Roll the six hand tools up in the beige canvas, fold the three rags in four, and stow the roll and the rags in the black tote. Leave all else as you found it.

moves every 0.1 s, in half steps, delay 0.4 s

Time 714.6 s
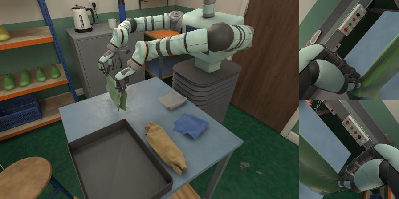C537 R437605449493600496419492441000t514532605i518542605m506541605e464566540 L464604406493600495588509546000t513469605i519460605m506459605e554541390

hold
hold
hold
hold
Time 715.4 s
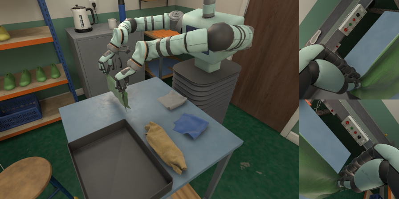C537 R437605450493600496419492441000t514532605i518542605m506541605e464566540 L464604406493600495588509546000t513469605i519460605m506459605e554541390

hold
hold
hold
hold
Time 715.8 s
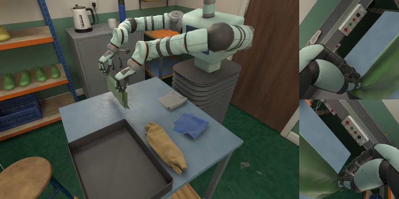C537 R437605450493600496419492441000t514532605i518542605m506541605e464566540 L464604406493600495588509546000t513469605i519460605m506459605e554541390

hold
hold
hold
hold
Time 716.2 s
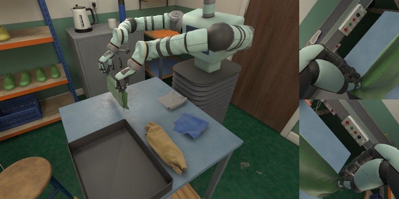C537 R437605450493600496419492441000t514532605i518542605m506541605e464566540 L464604406493600495588509546000t513469605i519460605m506459605e554541390

hold
hold
hold
hold
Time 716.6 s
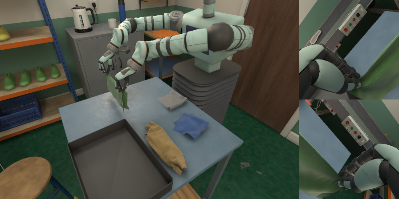C537 R437605450493600496419492441000t514532605i518542605m506541605e464566540 L464604406493600495588509546000t513469605i519460605m506459605e554541390

hold
hold
hold
hold
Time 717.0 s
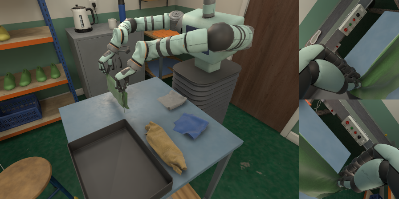C537 R437605450493600496419492441000t514532605i518542605m506541605e464566540 L464604406493600495588509546000t513469605i519460605m506459605e554541390

hold
hold
hold
hold
hold
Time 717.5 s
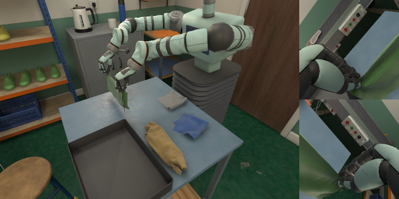C537 R437605450493600496419492441000t514532605i518542605m506541605e464566540 L464604406493600495588509546000t513469605i519460605m506459605e554541390

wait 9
R503502502498500503500 L504502500498500503500
R503508502496500507500 L503508502497500505500
R503512502495500509500 L502512501496500507500
R503512502495500509500 L504514500495500509500
R503512502495500509500 L504514500495500509500
R503512502496500507500 L504512500495500509500
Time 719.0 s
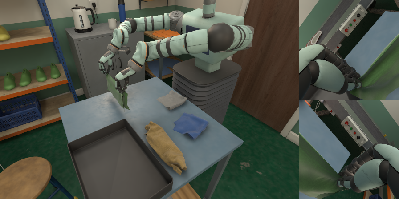C537 R437605450491599495420490442000t514532605i518542605m506541605e464566541 L464605406491599494588511546000t513469605i519460605m506459605e555541389

R505512503496500507500 L506512501495500509500e494510501
R507512504495500509500e501510506 L508514503495500509500
R507512507495500509500 L509512505496500507500
R509512505496500507500 L510512506496498507500
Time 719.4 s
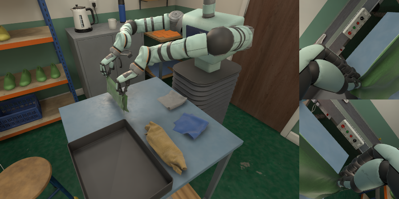C537 R437609450485598491420482442000t514532605i518542605m506541605e465570542 L464608406485598491587517546000t513469605i519460605m506459605e555543388

R510512506496500507500 L510512506496500507500
R512512507496500507500 L513512506496500507500
R512510507496500507500 L513510506496500507500
R514510508496500507500 L514510508493500507500
